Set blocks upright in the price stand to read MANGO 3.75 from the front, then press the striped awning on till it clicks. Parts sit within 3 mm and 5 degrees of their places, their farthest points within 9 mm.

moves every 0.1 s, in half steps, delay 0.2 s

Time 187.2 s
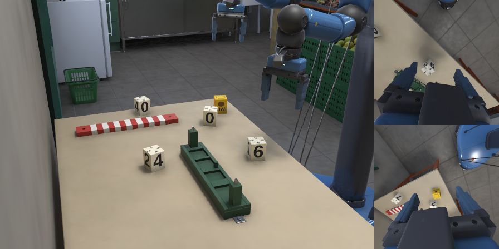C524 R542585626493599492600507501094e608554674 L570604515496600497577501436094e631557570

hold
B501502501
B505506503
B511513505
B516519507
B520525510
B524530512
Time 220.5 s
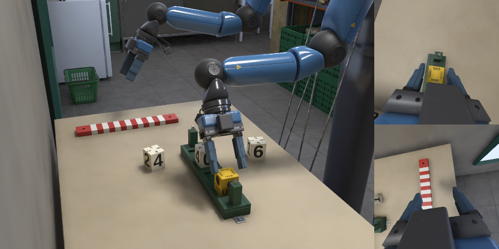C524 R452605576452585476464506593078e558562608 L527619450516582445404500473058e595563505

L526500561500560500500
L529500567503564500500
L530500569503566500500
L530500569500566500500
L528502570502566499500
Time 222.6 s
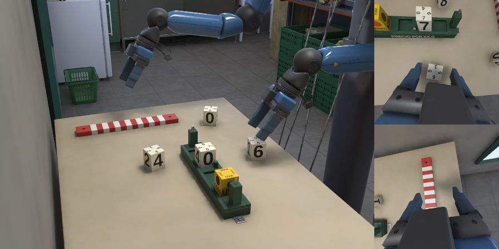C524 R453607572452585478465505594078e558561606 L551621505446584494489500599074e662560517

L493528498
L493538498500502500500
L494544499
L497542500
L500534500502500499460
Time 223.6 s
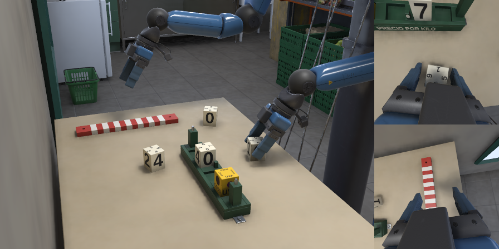C524 R453607572452585478465505594078e558561606 L550636504446584495490500599073e657562517

hold
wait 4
L497496500500502500500
L493488501499508498500
L479472499497520500500
L463456499496534498500
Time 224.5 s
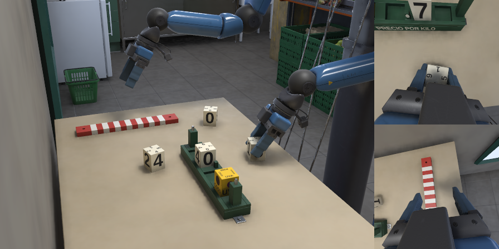C524 R453607572452585478465505594078e558561606 L549636504446584495491500600048e657562517

L450438499495546497500
L440426499493556495500
R500500500 L435426499492562496500
L436436498493562498500
L438454496493562498500
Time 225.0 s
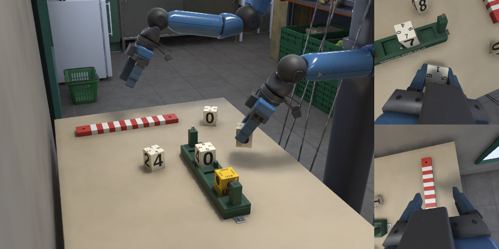C524 R453607572452585478465505594078e558561606 L538622504449586510526504596048e645566518

L438472496492564499500
L438490496492564499500
L441508497492560499500
L446528497493554501500
L456544497494546502500
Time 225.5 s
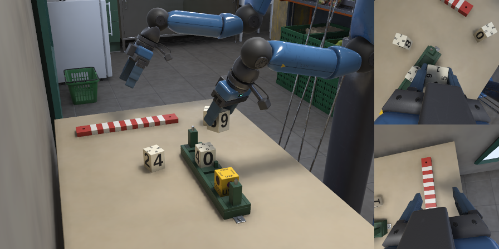C524 R453607572452585478465505594078e558561606 L521611503464588531577509563048e617568510

L472552497496530501500
L486552499497516503500
L494536499
L500518500498502501500
hold
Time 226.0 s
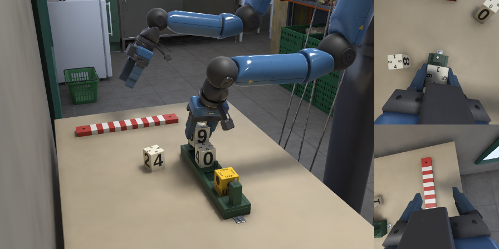C524 R452607572452585478465505594078e558561606 L510623502476589538594512531048e600565505

hold
hold
L500500500
L500504500
L502508499500500497500
L503508500
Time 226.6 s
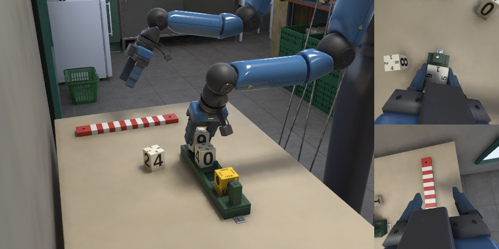C524 R453607572452585478465505594078e558561606 L510626502476589538595512530048e600564505

L501506502
L501504504
L502504506
L504504505503498500500
L503504503506498498500
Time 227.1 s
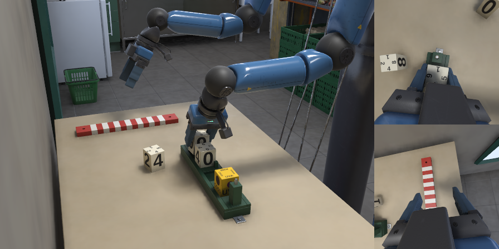C524 R453607572452585478465505594078e558561606 L510628503477590538595511530048e599564505

L501504502511500494500
L500506500515500493500
L500508500515500493500
L499508498514500491500
L499506498512500493500
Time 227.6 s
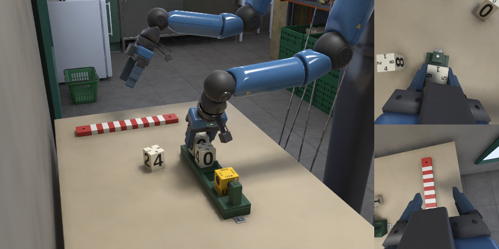C524 R453607571452585478465505594078e558561606 L510629503480587544595506531048e596563503

hold
L500502500502500499500
hold
hold
L500502500500500500510
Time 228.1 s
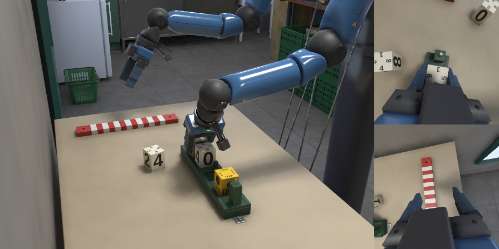C524 R453607572452585478465505594078e558561606 L510630502484584551595499531048e592561500

hold
L500500500
hold
hold
hold
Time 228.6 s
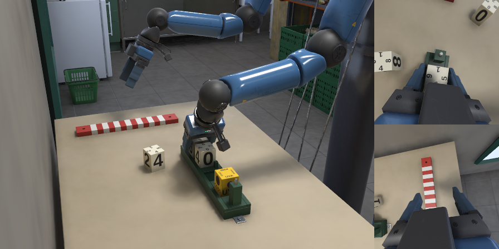C524 R453607572452585478465505594078e558561606 L510630502484584552595499531058e592561500

L503488500
L503474500
L500452500
L501432504
L505436519500504500500
L507454538500510500516
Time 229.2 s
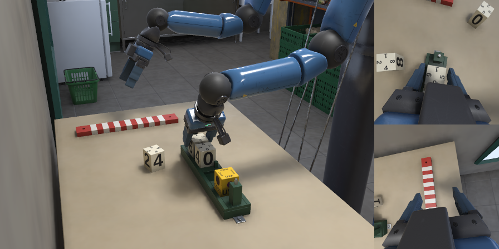C524 R453607572452585478465505594078e558561606 L510624502484584551595499531058e593562501

L513476567503516500500
L520492592503520500500
L523498605503522500500
L525500611503524500500
L527500612503524500500
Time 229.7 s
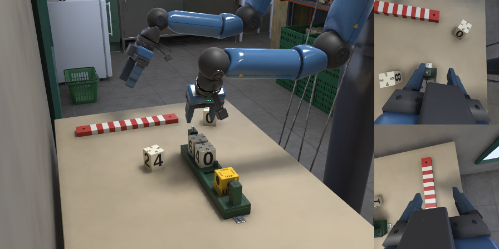C524 R453607572452585478465505594078e558561606 L513614516489584553598500520058e597564506

L527500612503524500500
L525502611503526500500
L523506608503524500500
L520520595503520500500
L516534574503516500500
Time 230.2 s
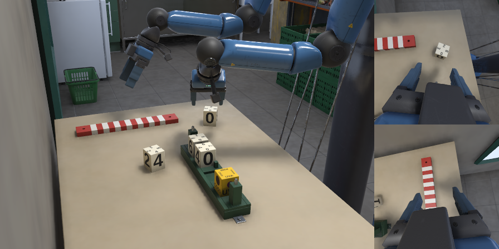C524 R453607572452585478465505594078e558561606 L520614548502583556600500497074e599565513

L511530545503510500500
L505520522
L501510507500502500500
hold
hold
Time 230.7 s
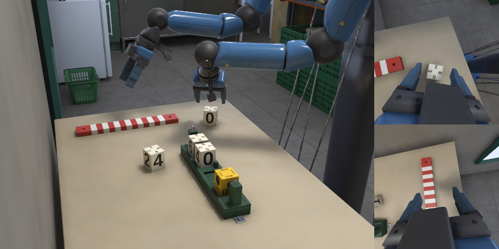C524 R453607572452585478465505594078e558561606 L524621565509582556599500484074e597564518

hold
L500502500
L501506502
L501518504501500502500
L502530506
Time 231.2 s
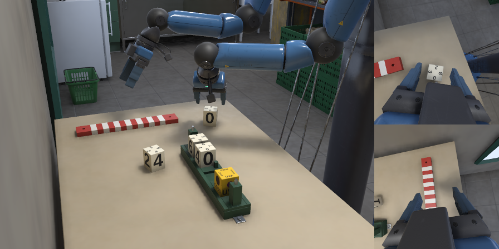C524 R453607572452585478465505594078e558561606 L524622565510582556599500484074e596564518

L502538506
L501544504
L500540503
L500532500500500500460
L500520500500500500460
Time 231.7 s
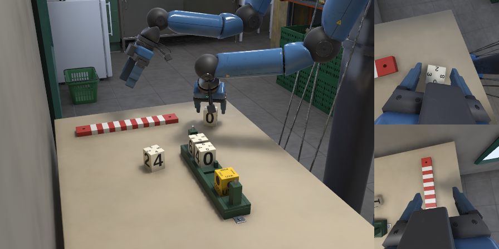C524 R453607572452585478465505594078e558561606 L524632567510582557599500483074e595563519

L500510500500500500460
hold
hold
L500500500500500500470
hold
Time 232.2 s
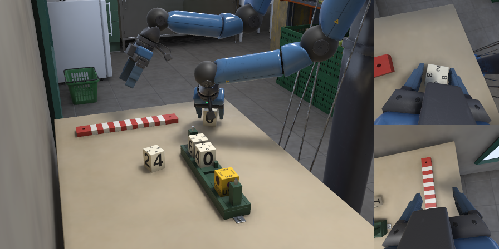C524 R453607572452585478465505594078e558561606 L524636567510582557599500483055e593562519

hold
hold
L500488497500496500500
L500474490500490500500
L498448478500476500500
L495424465499460498500
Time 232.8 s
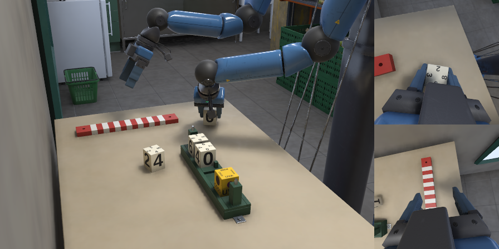C524 R452607572452585478465505594078e558561606 L524634566508582557599500486048e594563519

L492416452499446498500
L490414444499438498500
L491420438499434496500
L491432438499432496500
L490458436500432497500
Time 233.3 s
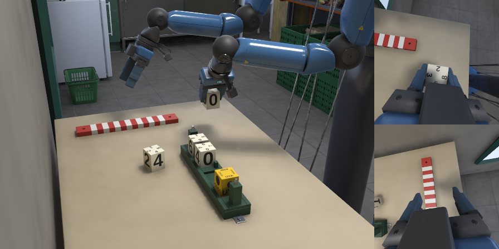C524 R453607572452585478465505594078e558561606 L522613554483583554595499532048e610567514

L491484435500432497500
L491496432500432497500
L493498434500432497500
L494500433502432496500
L494500433502432496500
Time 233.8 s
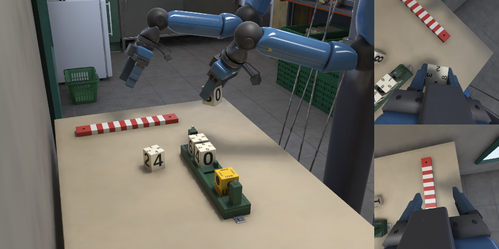C524 R453607572452585478465505594078e558561606 L520605536456584533556496583048e623568513

L496500431500432497500
L497500433502432499500
L499500432502432499500
L501500432503432497500
L500500433503432497500
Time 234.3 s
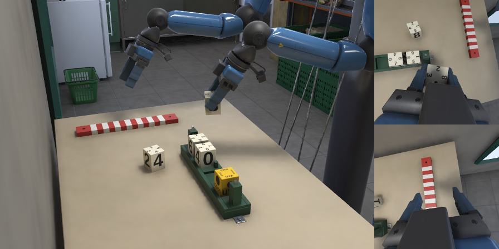C524 R453607572452585478465505594078e558561606 L519605516447585502493493600048e629568513

L500500433502432499500
L503500433502432499500
L505500434504432499500
L504498435503432500500
L505500434503432500500
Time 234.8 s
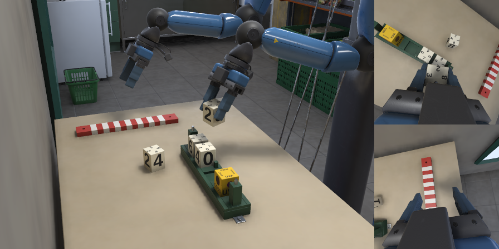C524 R453607572452585478465505594078e558561606 L519606497457586472434491574048e624568513

L505500437503434500500
L505500437503434500500
L506510438503432500500
L508524440503432503500
L507544445503438503500
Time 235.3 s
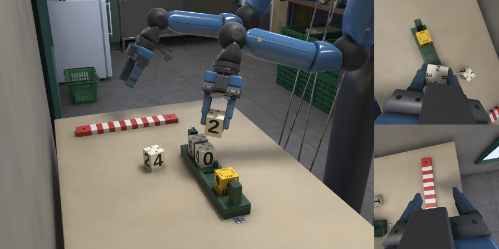C524 R453607572452585478465505594078e558561606 L521606479482587454402489518048e612567512

L505562452501448502500
L504566466501464502500
L502560483501478502500
L501540494
L502520499
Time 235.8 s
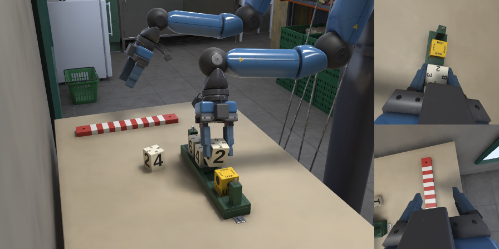C524 R453607572452585478465505594078e558561606 L522621466504588452405488470048e599565509

L501508502
L501502502500500500500
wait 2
L500500500
L500504500
L501508502
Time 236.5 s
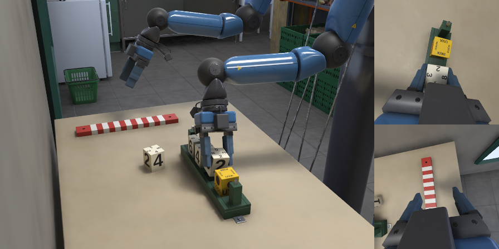C524 R453607572452585478465505594078e558561606 L522626466505588452406488468048e598564508

L501508502
L500506500
L503504497
L506502498499500498500
L504502499497500497500
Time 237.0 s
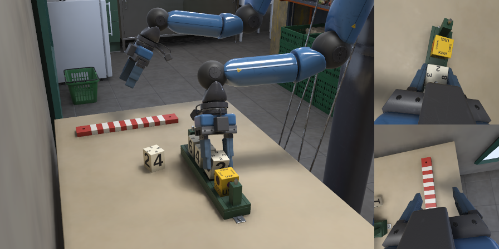C524 R453607572452585478465505594078e558561606 L522628466505588452406488468048e597564508

L503504500495500491500
L501506502494500487500
L501506502493500485500
L500506503494500487500
L500506503494498487500
